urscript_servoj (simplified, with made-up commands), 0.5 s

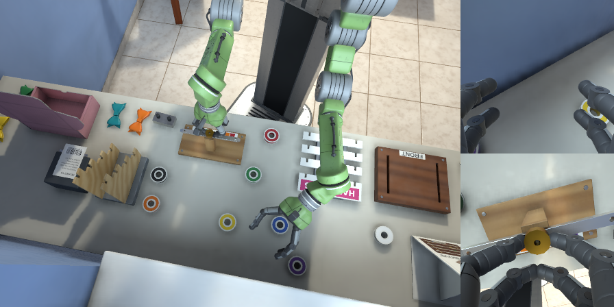R joints -25 -16 92 33 53 -139 158, 471 -16 138, 0 0 -100, 19 -98 0, 20, tips 17 -18 146, 18 19 146, -18 4 142, -18 -5 142. L joints 25 -12 53 62 60 -68 61, 663 315 131, 84 -23 -50, -26 -97 0, 87, tips 18 52 147, 18 -52 147, -18 -51 147, -18 51 147. Torso joints 686. Base. Camera 794 267 1013, -30 -20 -93, -56 83 1
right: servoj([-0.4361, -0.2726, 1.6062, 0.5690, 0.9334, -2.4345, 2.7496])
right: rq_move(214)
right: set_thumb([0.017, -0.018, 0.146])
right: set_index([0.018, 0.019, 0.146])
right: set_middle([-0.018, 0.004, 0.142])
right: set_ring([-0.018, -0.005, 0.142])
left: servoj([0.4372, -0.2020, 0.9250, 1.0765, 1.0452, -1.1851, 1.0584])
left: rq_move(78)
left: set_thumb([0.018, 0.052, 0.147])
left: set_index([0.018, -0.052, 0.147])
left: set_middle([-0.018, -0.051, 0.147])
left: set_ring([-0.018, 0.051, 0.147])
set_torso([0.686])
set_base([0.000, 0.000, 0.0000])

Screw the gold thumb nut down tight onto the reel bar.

right: servoj([-0.4413, -0.2657, 1.6133, 0.5428, 0.9281, -2.4286, 2.8056])
right: rq_move(246)
right: set_thumb([0.018, 0.016, 0.127])
right: set_index([0.018, -0.028, 0.115])
right: set_middle([-0.018, -0.028, 0.119])
right: set_ring([-0.018, 0.028, 0.118])
left: servoj([0.4358, -0.1960, 0.9218, 1.0713, 1.0435, -1.1829, 1.0576])
left: set_thumb([0.018, 0.051, 0.146])
left: set_middle([-0.018, -0.052, 0.147])
left: set_ring([-0.018, 0.052, 0.147])
set_base([0.000, 0.000, -0.0002])
